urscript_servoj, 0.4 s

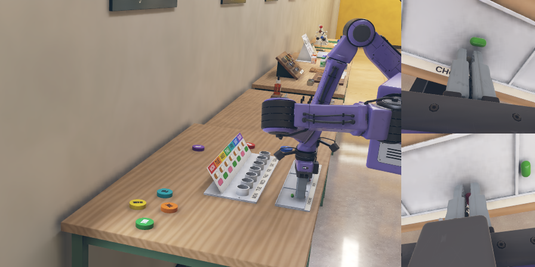R joints 139 -15 20 122 -3 -17 27, 372 -103 15, 0 0 -100, 16 -99 0, 9. L joints 91 33 66 125 53 84 93, 337 65 15, 0 0 -100, 39 -92 0, 7. Torso joints 789. Base. Camera -116 1664 660, 45 -85 -27, -87 -48 6
servoj([2.4346, -0.2699, 0.3457, 2.1331, -0.0487, -0.3032, 0.4678]) # right
rq_move(231) # right
servoj([1.5937, 0.5704, 1.1578, 2.1760, 0.9271, 1.4603, 1.6145]) # left
rq_move(235) # left
set_torso([0.789])
set_base([0.000, 0.000, 0.0000])

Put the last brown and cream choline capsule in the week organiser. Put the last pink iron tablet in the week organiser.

servoj([2.3990, -0.0865, 0.3205, 2.0046, -0.2536, -0.4962, 0.1469]) # right
rq_move(237) # right
servoj([1.6039, 0.6047, 1.2491, 2.0574, 0.9977, 1.5342, 1.8020]) # left
rq_move(241) # left
